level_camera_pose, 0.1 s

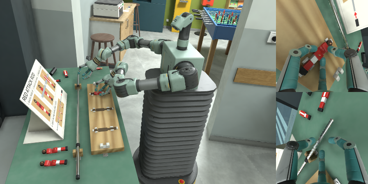R -388 818 1522, -69 71 -15, 69 70 16, 41, tips 0 -29 146, 25 14 147, -25 14 147. L -222 826 1306, -64 76 -15, -74 -65 -17, 34, tips 0 25 146, 22 -10 145, -22 -10 145. Base. Camera 1695, 3 53 85, 100 -6 0
R403705630431571485569570516041t500500500i500500500m500500500 L444706576436576485426435483034t500500500i500500500m500500500 B500500500

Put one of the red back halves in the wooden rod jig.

R403705630431571485569570516042t500500501m499500500 L445706576436576485426435483050t500507501i507492502m493492502
